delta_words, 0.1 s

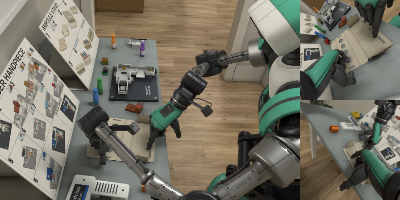R 88 706 661, 5 100 2, -89 5 -45, 69, tips 15 -13 123, 16 100 125, 6 44 74, -10 40 66, -22 39 60. L -92 721 599, -2 98 -20, -5 -20 -98, 18, tips 17 -24 107, 17 -71 108, 6 -43 74, -10 -40 66, -21 -39 60. Base. Camera 723, 4 63 78, 100 -6 0

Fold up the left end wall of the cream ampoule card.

R right 3 down 12 near 1 tipaway 1 ccw 1 tipright 3 close 15t500500500i505492502m500500500r500500500l500500500 L left 1 down 4 near 1 tipaway 0 close 1t500500500i500503499m500500500r500500500l500500500 B500500500
